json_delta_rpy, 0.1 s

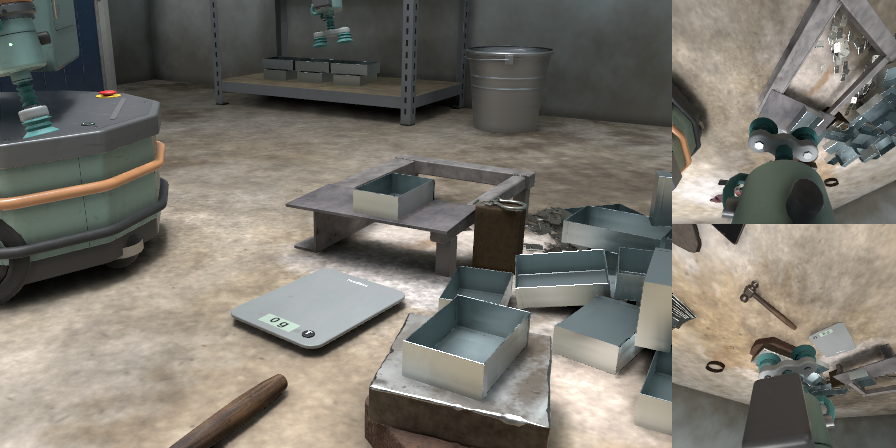R 193 -596 326, 21 -13 -97, -22 96 -17, 40. L 602 27 355, 7 -24 -97, 87 -46 17, 40. Camera 340 -1299 458, 19 93 -32, 98 -20 -1

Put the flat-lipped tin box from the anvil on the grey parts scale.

{"right": {"position": {"x": 6.9, "y": -0.6, "z": -2.1}, "rotation": {"roll": -0.5, "pitch": 0.1, "yaw": 2.5}}}
